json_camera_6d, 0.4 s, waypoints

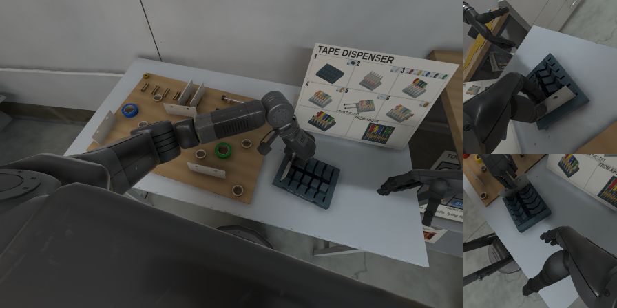R 447 132 533, -48 83 30, -29 -47 84, 96, tips 15 -12 123, 21 106 124, 4 106 125, -13 107 122, -28 104 102. L 200 18 664, 3 37 93, -87 -45 20, 0, tips 15 -39 124, 23 -53 125, 6 -53 125, -10 -43 56, -22 -42 51. Base. Head 19 61. Camera 673, 0 -48 -88
{"right": {"position": [0.447, 0.132, 0.533], "rotation": [-0.831, -0.315, -0.459, -0.286, -0.466, 0.837], "gripper": 0.096, "thumb": [0.015, -0.012, 0.123], "index": [0.021, 0.106, 0.124], "middle": [0.004, 0.106, 0.125], "ring": [-0.013, 0.107, 0.122], "little": [-0.028, 0.104, 0.102]}, "left": {"position": [0.200, 0.018, 0.664], "rotation": [-0.490, 0.816, -0.307, -0.871, -0.448, 0.200], "gripper": 0.000, "thumb": [0.015, -0.039, 0.124], "index": [0.023, -0.053, 0.125], "middle": [0.006, -0.053, 0.125], "ring": [-0.010, -0.043, 0.056], "little": [-0.022, -0.042, 0.051]}, "base": [0.000, 0.000, 0.000], "head": [0.326, 1.062]}

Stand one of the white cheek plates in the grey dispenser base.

{"right": {"position": [0.447, 0.132, 0.533], "rotation": [-0.831, -0.314, -0.459, -0.286, -0.467, 0.837], "gripper": 0.096, "thumb": [0.015, -0.012, 0.123], "index": [0.021, 0.106, 0.124], "middle": [0.004, 0.106, 0.125], "ring": [-0.013, 0.107, 0.122], "little": [-0.028, 0.104, 0.102]}, "left": {"position": [0.195, 0.021, 0.664], "rotation": [-0.481, 0.820, -0.312, -0.871, -0.405, 0.279], "gripper": 0.000, "thumb": [0.015, -0.053, 0.119], "index": [0.022, -0.046, 0.123], "middle": [0.005, -0.046, 0.121], "ring": [-0.010, -0.043, 0.056], "little": [-0.021, -0.042, 0.051]}, "base": [0.000, 0.000, 0.000], "head": [0.326, 1.061]}
